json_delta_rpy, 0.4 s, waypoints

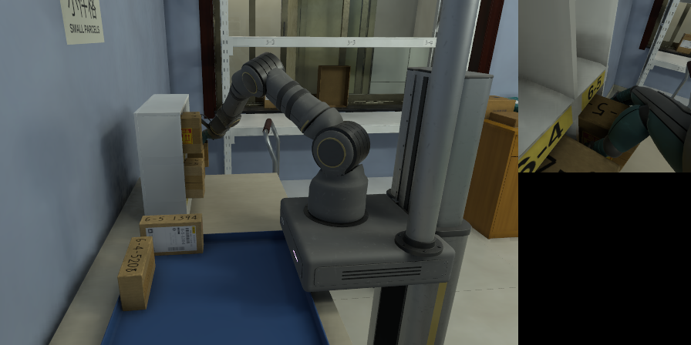R 411 -525 139, 58 2 -81, 1 -100 -2, 54, tips 13 6 104, 17 72 105, 3 72 105. Base. Camera 330 767 527, -11 -93 -34, -99 11 1

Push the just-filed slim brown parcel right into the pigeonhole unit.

{"arm": {"position": {"x": -66.9, "y": 0.3, "z": 2.0}, "rotation": {"roll": -0.6, "pitch": -0.5, "yaw": 0.0}, "thumb": {"thumb_x": 0.0, "thumb_y": 0.1, "thumb_z": 0.0}, "index": {"index_x": -0.2, "index_y": -0.1, "index_z": 0.0}, "middle": {"middle_x": 0.0, "middle_y": 0.7, "middle_z": 0.0}}, "base": {"forward": 0.1, "left": 0.0, "turn_left": 0.0}}
